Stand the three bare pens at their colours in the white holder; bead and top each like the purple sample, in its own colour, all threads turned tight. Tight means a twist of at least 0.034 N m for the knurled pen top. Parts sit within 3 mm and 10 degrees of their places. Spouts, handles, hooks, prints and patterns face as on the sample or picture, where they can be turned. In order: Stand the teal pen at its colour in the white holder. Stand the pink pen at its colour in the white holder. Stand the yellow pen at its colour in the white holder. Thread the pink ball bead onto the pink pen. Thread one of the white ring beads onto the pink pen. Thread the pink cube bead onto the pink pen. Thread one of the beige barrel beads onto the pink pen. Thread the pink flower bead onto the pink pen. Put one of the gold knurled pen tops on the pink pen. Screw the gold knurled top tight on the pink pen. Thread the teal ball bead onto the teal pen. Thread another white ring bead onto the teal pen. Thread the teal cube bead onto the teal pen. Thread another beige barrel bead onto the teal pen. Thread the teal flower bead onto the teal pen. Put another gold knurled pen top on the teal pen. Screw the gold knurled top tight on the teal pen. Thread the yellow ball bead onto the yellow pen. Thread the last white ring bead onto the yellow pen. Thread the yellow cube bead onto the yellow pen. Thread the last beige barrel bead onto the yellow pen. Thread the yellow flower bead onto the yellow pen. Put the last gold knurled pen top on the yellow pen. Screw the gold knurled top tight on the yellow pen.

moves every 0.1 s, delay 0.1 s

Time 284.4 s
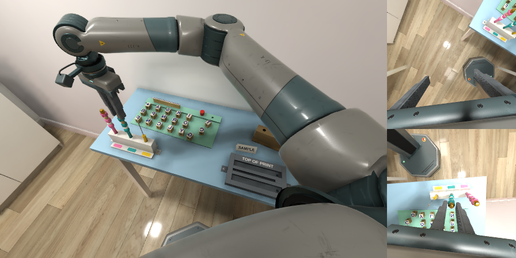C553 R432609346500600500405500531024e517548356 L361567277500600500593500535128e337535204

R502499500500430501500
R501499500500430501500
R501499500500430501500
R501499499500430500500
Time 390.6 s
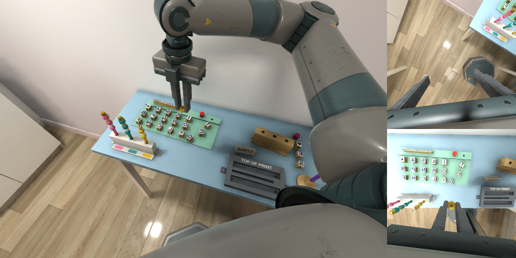C553 R483596343502600500592498462021e563542362 L360569277500600500593500535128e337536203

R414500496500487502500
R421502496500488502500
R435505497500490502500
R454509497500493502500
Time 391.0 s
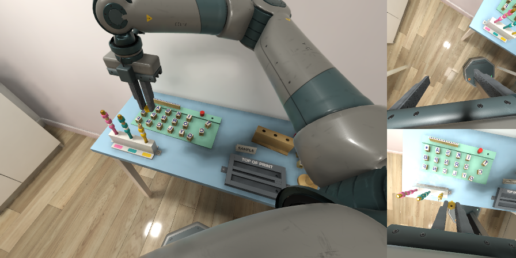C553 R457596341502600500597499475021e538541361 L361568277500600500593500536128e337536203

R473509498500495502500
R488506499
hold
R500500500
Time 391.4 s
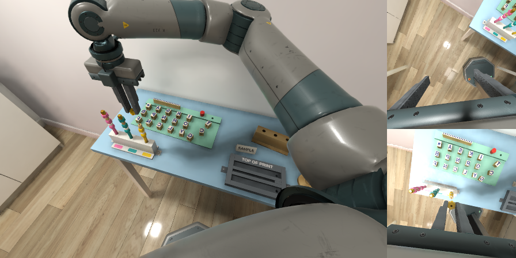C553 R449598341500600500598500479021e531543360 L361568277500600500593500535128e337536203

hold
hold
hold
hold
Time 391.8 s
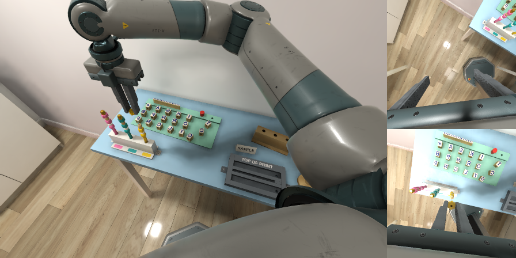C553 R449598341500600500598500479021e531543360 L361568277500600500593500535128e337536203

R503499500
hold
hold
hold
hold
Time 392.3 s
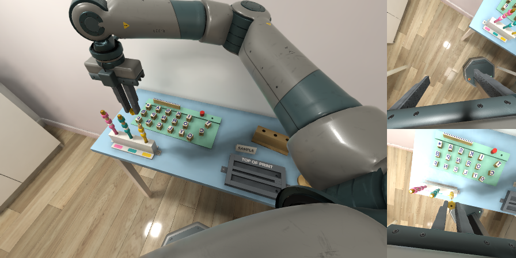C553 R449598341500600500598500479021e531543360 L361568277500600500594500535128e337536203

R502507499
R502515500
R503524500
R503526500
R502524500
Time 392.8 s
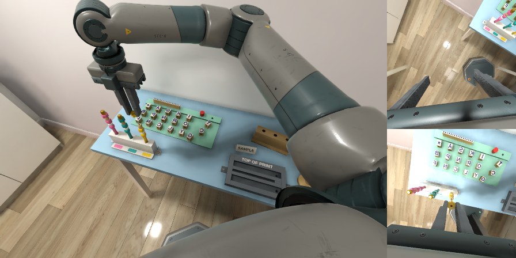C553 R449603341500600500598500479021e532547360 L361568277500600500593500535128e337536203

R502519500
R502513499
R501510499
hold
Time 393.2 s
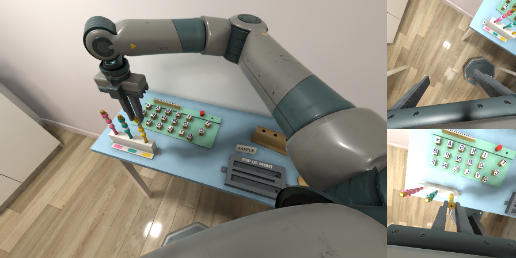C553 R450610341500600500598500479021e532550360 L361568277500600500593500535128e337536203

hold
hold
R502499499
hold
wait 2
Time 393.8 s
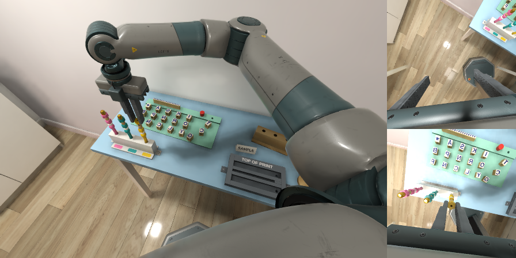C553 R450611341500600500598500479021e532551360 L361568277500600500593500535128e337536203

R501503499
R501508499
R501510499
R502509499
hold
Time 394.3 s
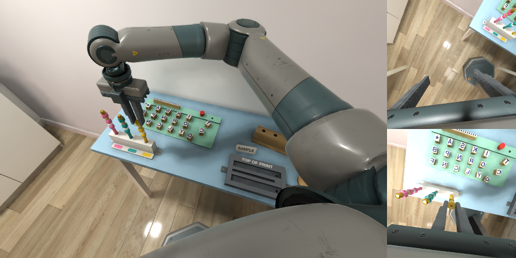C553 R449614341500600500598500479021e532553360 L361568277500600500593500535128e337536203

R502502499
hold
hold
R501499499500500500511
hold
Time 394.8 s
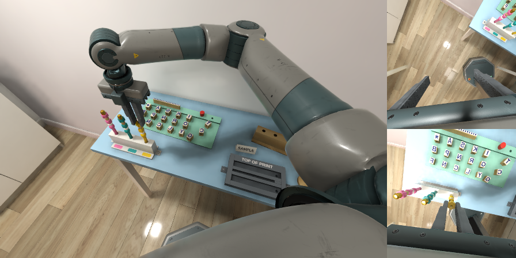C553 R450614341500600500598500479024e532553360 L361568277500600500594500535128e337536203

hold
hold
R502494499
R502484499
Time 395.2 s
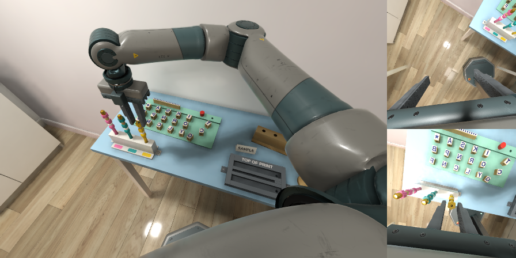C553 R450614341500600500598500479032e532553360 L361568277500600500593500535128e337536203

R510473500
R525464501500501500500
R546466502500502500500
R566476503500503500500
